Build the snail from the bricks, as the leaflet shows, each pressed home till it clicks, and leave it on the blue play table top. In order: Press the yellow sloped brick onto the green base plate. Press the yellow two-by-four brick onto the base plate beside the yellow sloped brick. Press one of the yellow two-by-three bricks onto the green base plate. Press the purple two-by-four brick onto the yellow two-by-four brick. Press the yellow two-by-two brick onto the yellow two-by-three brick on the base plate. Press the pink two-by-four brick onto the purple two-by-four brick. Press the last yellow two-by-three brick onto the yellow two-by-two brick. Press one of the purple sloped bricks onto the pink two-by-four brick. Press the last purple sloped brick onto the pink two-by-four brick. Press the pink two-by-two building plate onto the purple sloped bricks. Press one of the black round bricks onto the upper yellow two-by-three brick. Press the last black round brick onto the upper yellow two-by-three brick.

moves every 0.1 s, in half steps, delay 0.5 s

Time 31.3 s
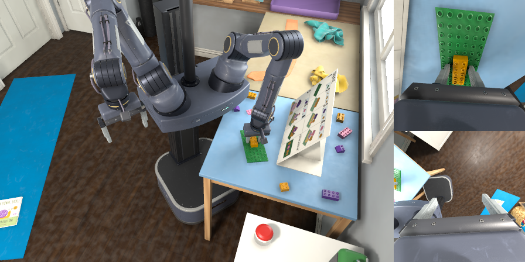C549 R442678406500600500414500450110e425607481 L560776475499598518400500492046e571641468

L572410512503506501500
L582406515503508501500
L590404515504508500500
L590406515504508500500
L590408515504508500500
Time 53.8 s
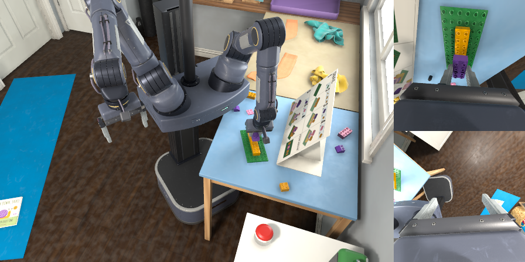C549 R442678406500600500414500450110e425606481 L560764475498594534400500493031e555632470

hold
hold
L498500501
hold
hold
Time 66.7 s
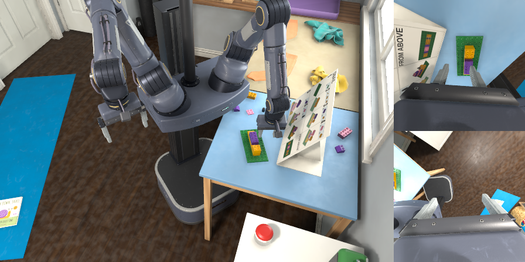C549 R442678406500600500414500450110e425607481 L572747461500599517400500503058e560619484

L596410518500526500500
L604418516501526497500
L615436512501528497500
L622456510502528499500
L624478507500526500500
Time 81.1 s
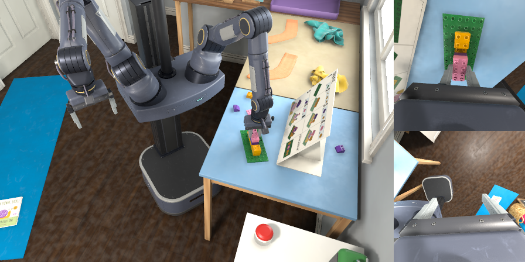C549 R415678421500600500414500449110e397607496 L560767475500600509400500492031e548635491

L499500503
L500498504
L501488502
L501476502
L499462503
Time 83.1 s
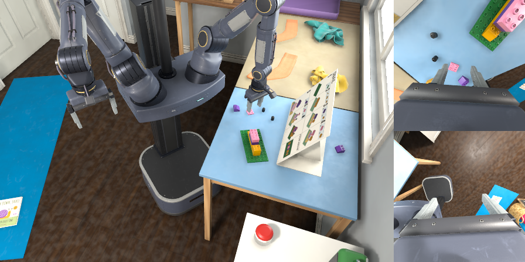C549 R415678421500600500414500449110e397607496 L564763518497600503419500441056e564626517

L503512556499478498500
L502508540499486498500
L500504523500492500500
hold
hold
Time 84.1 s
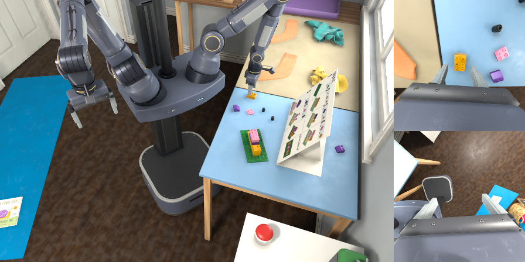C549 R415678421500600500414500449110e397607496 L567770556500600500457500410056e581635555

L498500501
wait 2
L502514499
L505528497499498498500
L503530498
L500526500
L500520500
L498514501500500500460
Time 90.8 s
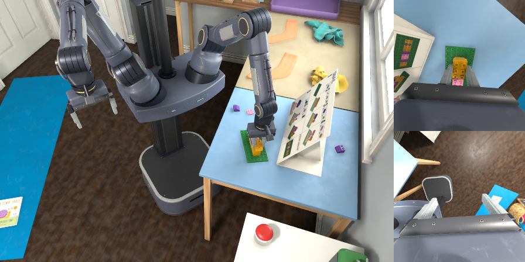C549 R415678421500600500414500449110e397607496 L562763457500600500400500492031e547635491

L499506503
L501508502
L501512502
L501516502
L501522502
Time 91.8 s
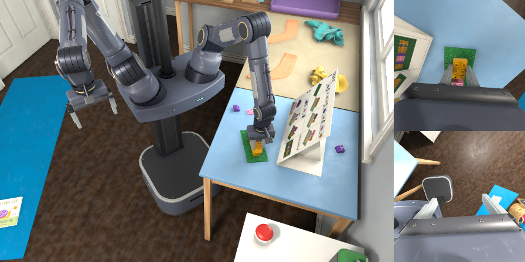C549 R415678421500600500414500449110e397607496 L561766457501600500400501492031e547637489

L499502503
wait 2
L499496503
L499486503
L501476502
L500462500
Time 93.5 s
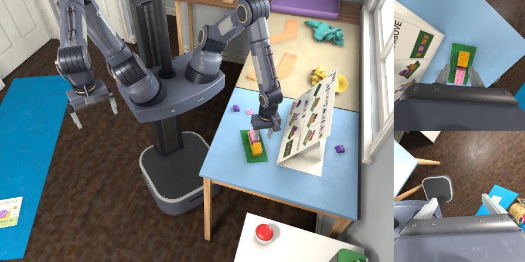C549 R415678421500600500414500449110e397607496 L566748459500600500402500482046e545625499

L559408519500462500500
L551420517502466499500
L542434513502472499500e498496504
L534450510500480500500e497498499
L521466509500486500500
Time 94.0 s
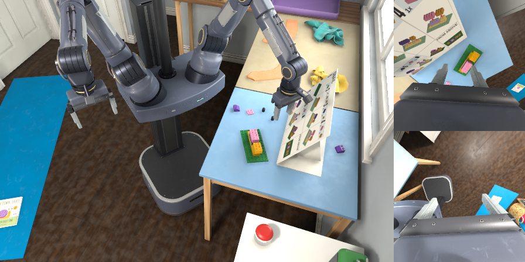C549 R415678421500600500414500449110e397607496 L583719463500600499415500447056e544615515

L513480506
hold
hold
hold
hold
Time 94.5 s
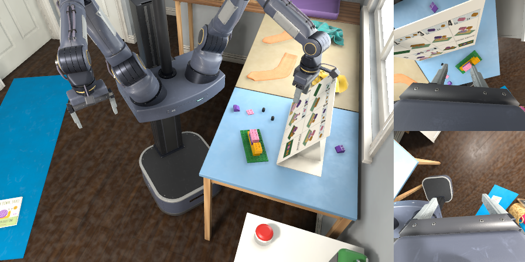C549 R415678421500600500414500449110e397606496 L596699467500600500434500425056e544613519

hold
B504502500
B514508500
B528516500
B539522501
B544524501
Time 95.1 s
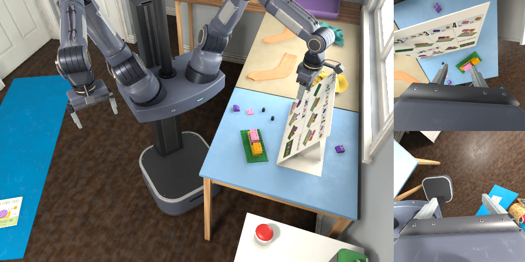C549 R415678421500600500414500449110e397606496 L598697467500600500436500423056e544613519

B540523500
B533519500
B519511500
hold
hold
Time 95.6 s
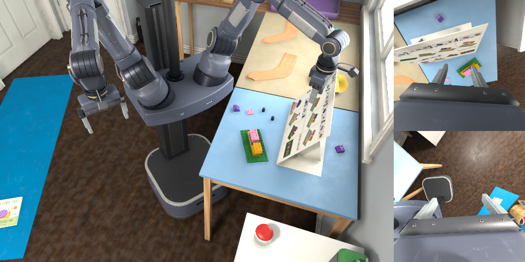C549 R428678414500600500414500449110e408606490 L611697460500600500436500423056e555613513

hold
hold
hold
hold
hold
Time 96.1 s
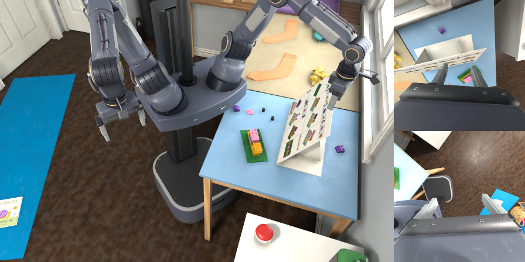C549 R440678407500600500414500449110e421607483 L622697454500600500436500423056e568613506

hold
hold
hold
L519508505500490500500
L540520509501480502500
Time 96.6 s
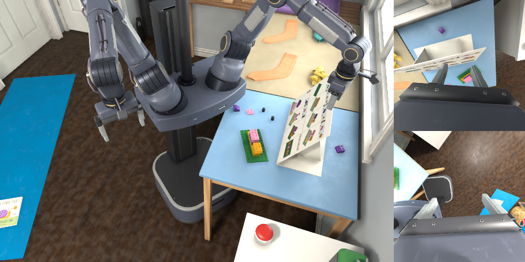C549 R440678407500600500414500449110e422606482 L622697454500600500436500423056e568613505

L561534513501468502500
L574546515501460502500
L582564522500452504500
L580578526501448506500
L570592529501446506500
L558602529501446506500
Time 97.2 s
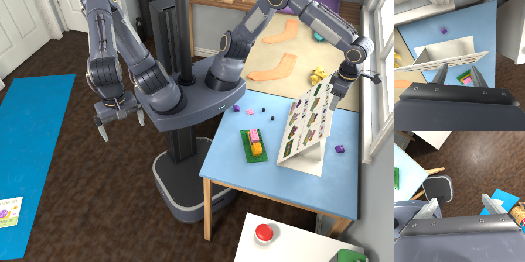C549 R439678407500600500414500449110e421606482 L626699454500600501442500419056e570615503

L547608526499452505500
L540610521498462504500
L533612513499472503500
L527612503500482500500
L520604498500492496500
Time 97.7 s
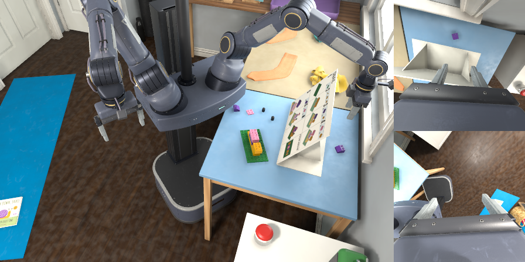C549 R439678407500600500414500449110e421607483 L646717459494600501481500402056e585630493

L511590498500500493500
L504580500501504490500e504546479
L500570500500504488500e499536478
L497554499500504488500
L498538501499504491500
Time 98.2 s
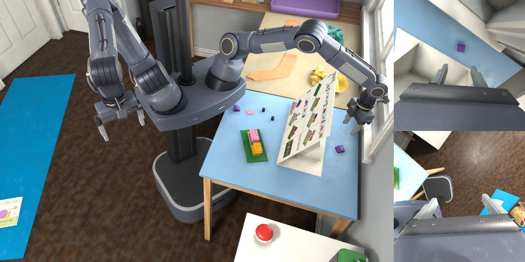C549 R439678407500600500414500449110e421607483 L656747463490600499514500401056e598650489

L498518501
hold
hold
L498498501
hold
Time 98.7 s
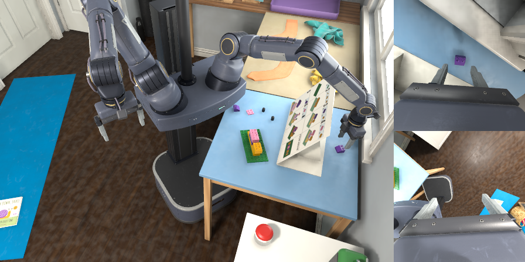C549 R439678407500600500414500449110e421606483 L658768463498600500512500401056e600661484

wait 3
L502512499500504500500
L501526497500508500500
L500532500
L500528500
L501520502
L498514501500500500460
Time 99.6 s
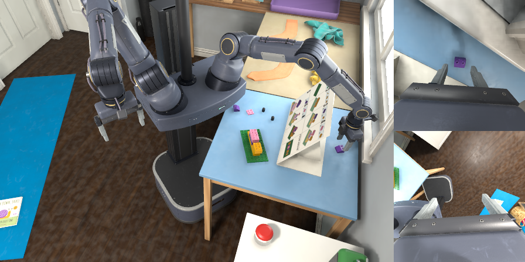C549 R439678407500600500414500449110e421606483 L658770463500600500511500401056e600662484

L498506501500500500460
L498502501500500500460
L499500503500500500460
L499498503500500500465
hold
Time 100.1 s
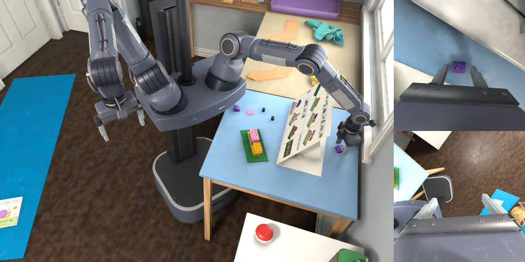C549 R439678407500600500414500449110e421606483 L658778462500600500508500400056e602668483

hold
hold
hold
L498488501
L498474501
L498460501
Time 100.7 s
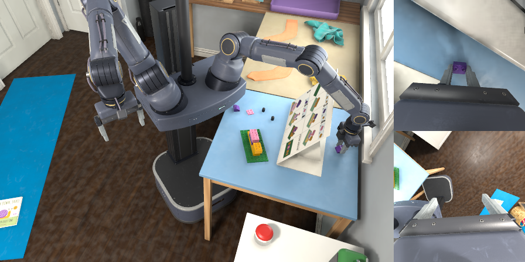C549 R439678407500600500414500449110e421606483 L658778463500600500508500400031e602669483

L498448501
L502436503499500503500
L505428504500500507500
L503422505499498510500
L500414507499500510500
L492404509500504507500
L484396509500512504500
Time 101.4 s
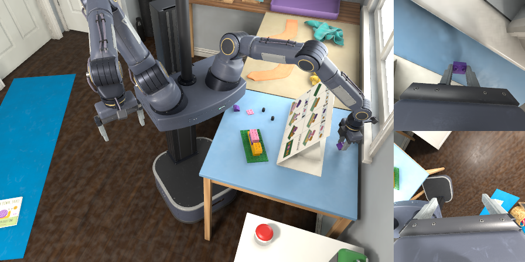C549 R439678407500600500414500449110e421606483 L658771462500600500508500400031e601663484

L476386507502522499500
L472386500501530497500e454428513
L469380490500542496500
L468384484500550496500
L469392479500554496500
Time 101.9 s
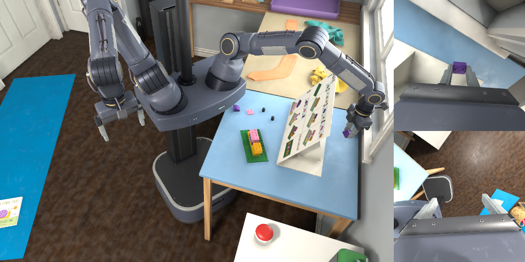C549 R440678407500600500414500449110e421606483 L658750464493600499507500400031e599652489

L473404477500554496500
L474416476498548497500
L479430480498540497500
L484448484498532497500
L489464488499524498500
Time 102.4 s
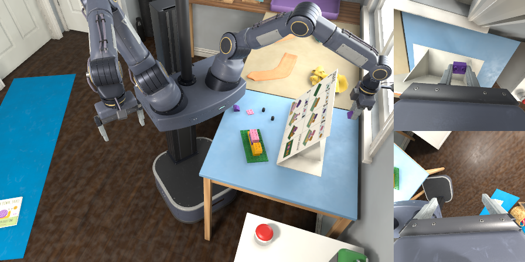C549 R439678407500600500414500449110e421606483 L651719462496600501475500403031e588632494

L493480495500512500500
hold
hold
hold
hold
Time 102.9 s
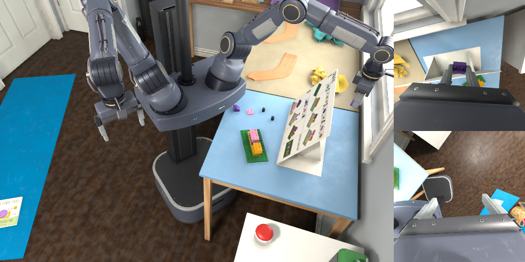C549 R439678407500600500414500449110e421606482 L646699457500600500439500421031e582624499

hold
B495497500
B487490500
B478483500
B469477500
B461471500
B455467500
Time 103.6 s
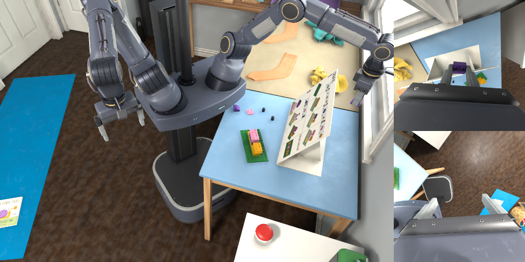C549 R439678407500600500414500449110e421606482 L645697456500600500435500424031e581623499

B451464500
B448462500
B445459500
B446460500
B448461500
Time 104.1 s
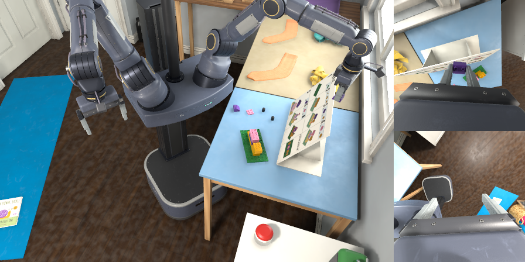C549 R422678415500600500414500449110e406607489 L627697463500600500435500424031e566623506

B453465500
B458469500
B465474500
B472479500
B480486500
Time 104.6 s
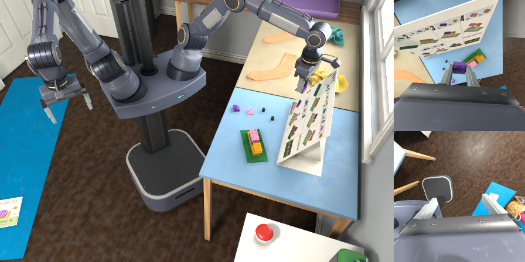C549 R389678428500600500414500449110e374607502 L594696477500600500435500424031e534623519

B491493500
hold
hold
hold
hold
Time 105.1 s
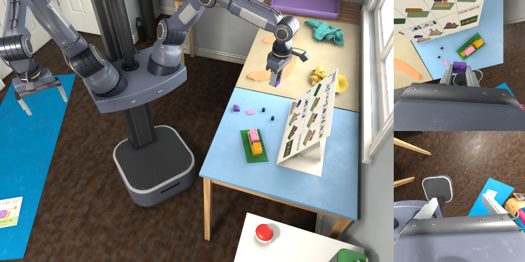C549 R367678437500600500414500449110e351606512 L572696486500600500435500424031e511623528

L491520501500508500500
L488548495500520500500
L485576490500530500500
L482594489500538500500
L477610488499544498500
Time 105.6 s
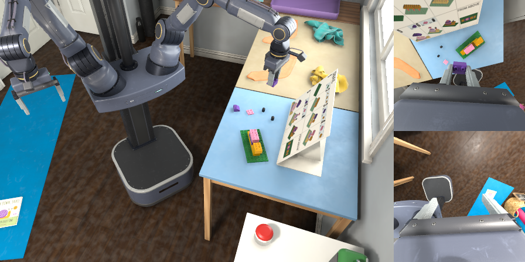C549 R366678437500600500414500449110e348606513 L571697486500600500435500424031e508623529

L475620485497548499500
L475618485498546501500
L477612488500544500500
L478600490499540498500
L481584490499534498500
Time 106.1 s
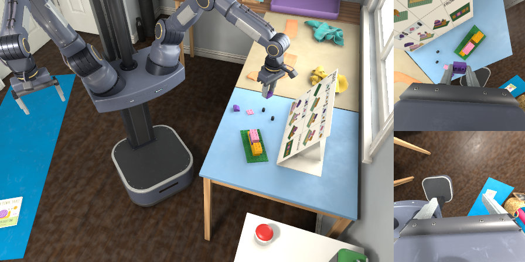C549 R366678438500600500414500449110e348606513 L568711484500600501421500439031e509626527

L486568492500526500500
L490554494500520500500
L494536497497514499500
L496524500
L497516502500502500500
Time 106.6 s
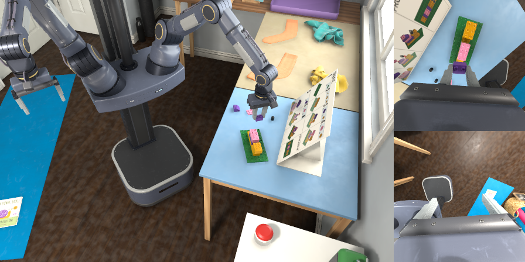C549 R366678438500600500414500449110e348606513 L562742480500600500403500475031e515635521

L498514501
L500508500
L500504500
L499502503
L499502503
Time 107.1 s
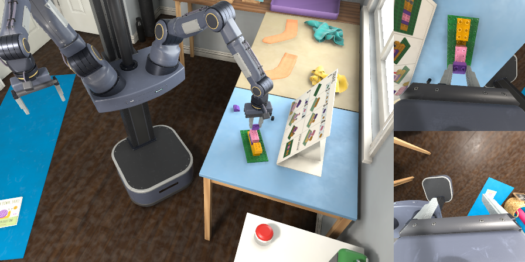C549 R366678438500600500414500449110e348606513 L560756479500600500400500492031e519642518

hold
hold
hold
hold
hold
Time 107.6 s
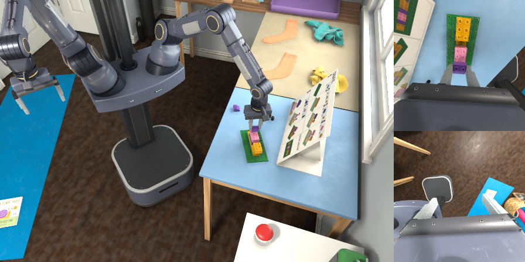C549 R366678438500600500414500449110e348606513 L560758479500600500400500492031e519644517

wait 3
L499506503
L498512504
L498514504
L498510501
L500508500
L500506500
L499506503
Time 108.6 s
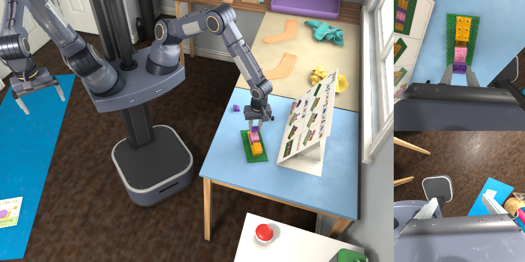C549 R366678438500600500414500449110e348606513 L560759479500600500400500492031e519644517

L499508503
L499512503
L499516503
hold
hold
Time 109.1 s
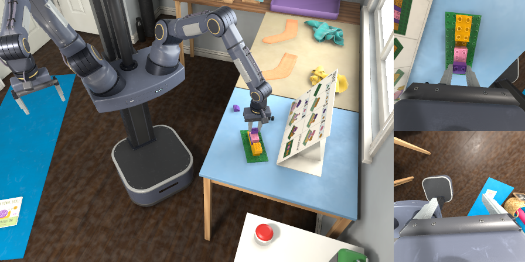C549 R366678438500600500414500449110e348606513 L560762479500600500400500492031e520646516

L499506503
R501498502 L499502503500500500515
hold
hold
hold
hold
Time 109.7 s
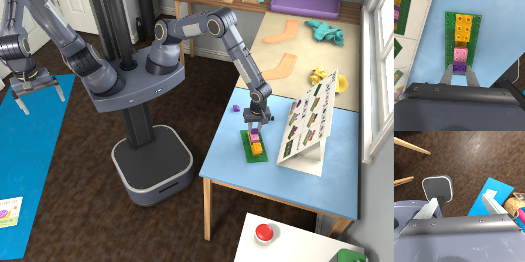C549 R366678438500600500414500449110e348606513 L560762479500600500400500492031e520647516

hold
L498496501
L498486501e492492498
L498474501e488484500
L498460501
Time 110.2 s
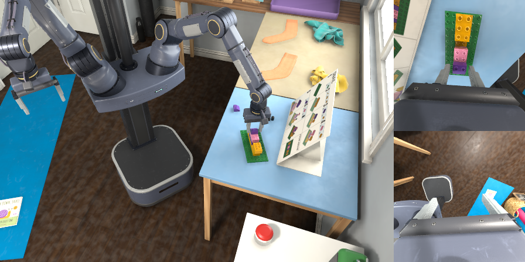C549 R366678438500600500414500449110e348607513 L560763479500600500400500492046e520647516

L499454505500496500500
L493466527500480500500
L485484550500460500510
L479504572500442500500
L475518584500430500500
L473526592500424500500
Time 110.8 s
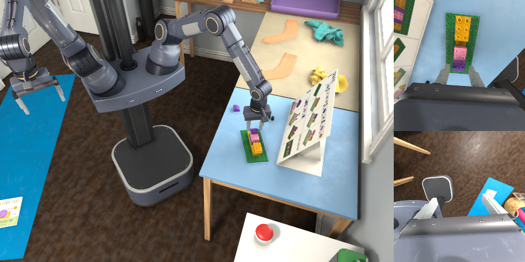C549 R366678438500600500414500449110e348606513 L560758479500600500400500492046e518644516

L472530595500424500500
L472532595500422500500
L473534592498424501500
L474534591500426500500
L475530584500434500500
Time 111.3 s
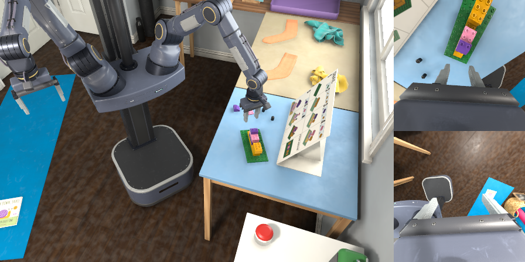C549 R366678438500600500414500449110e348606513 L556756493500600500411500454046e515636521

L478526573500442500500
L482522561500450500500
L487516545500464500500
L489510532501474502500
L494504517
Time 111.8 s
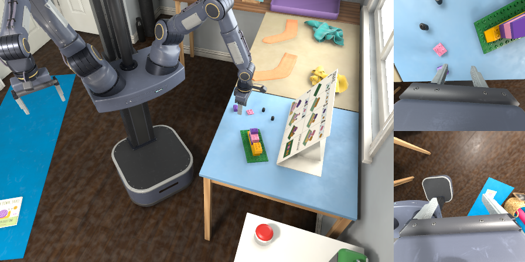C549 R366678438500600500414500449110e348606513 L549764517500600500462500407056e518634526

L498502508500496500500
L498500501
hold
L500500500
L501512502
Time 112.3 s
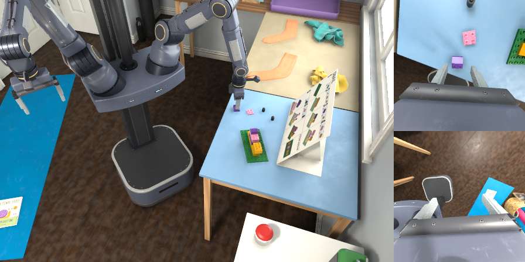C549 R366678438500600500414500449110e348606513 L545770531500600500503500400056e523636531

L504526502
L502530503500498500500
L501528502
L500520500
L498512501500500500460
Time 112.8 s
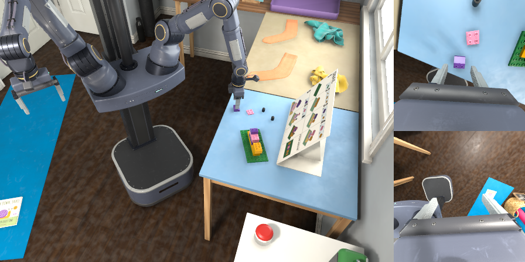C549 R366678438500600500414500449110e348606513 L544770532500600500505500400056e523636532

L498506501498500501460
L498504501498500501460
hold
hold
L499498503500500500460
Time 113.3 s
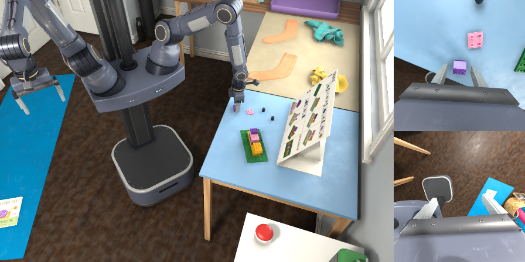C549 R366678438500600500414500449110e348606513 L545777532500600500505500400056e528642531

L499498503500500500469
hold
hold
hold
hold
